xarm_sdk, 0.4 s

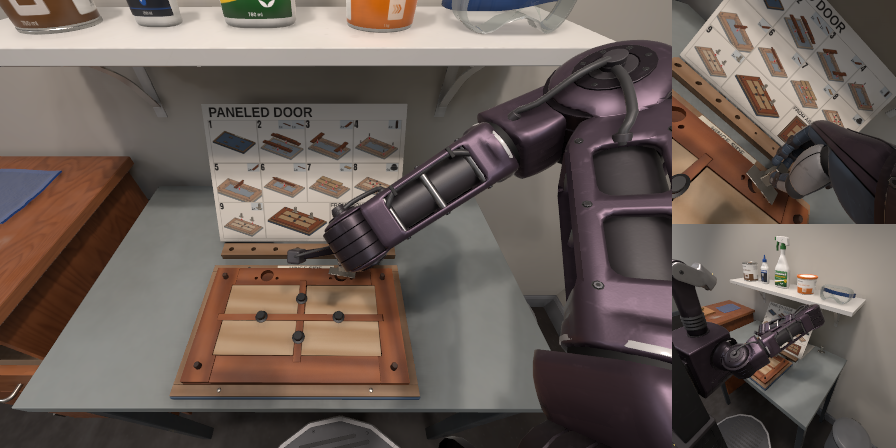R 421 -78 90, 0 1 -100, 99 -17 0, 8, tips 12 29 104, 20 47 105, 5 52 105, -9 36 47, -18 35 43. Base. Camera 129 -15 516, 66 -12 -74, -17 -98 0
arm.set_servo_cartesian([420.9, -77.6, 90.4, -180.0, -0.5, 80.1])
arm.set_gripper_position(87)
arm.move_thumb(12.4, 28.9, 103.9)
arm.move_index(20.2, 47.3, 105.2)
arm.move_middle(5.0, 52.0, 105.3)
arm.move_ring(-8.7, 35.9, 46.8)
arm.move_little(-18.3, 35.1, 43.0)
base.move(0.0, 0.0, 0.0)

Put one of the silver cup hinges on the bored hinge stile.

arm.set_servo_cartesian([419.9, -75.4, 89.1, -180.9, -0.5, 87.9])
arm.set_gripper_position(0)
arm.move_thumb(11.2, 37.0, 101.2)
arm.move_index(19.8, 45.8, 104.7)
arm.move_middle(4.9, 45.4, 102.6)
arm.move_ring(-9.0, 35.3, 47.2)
arm.move_little(-17.7, 34.3, 43.7)
base.move(-0.1, 0.0, 0.0)
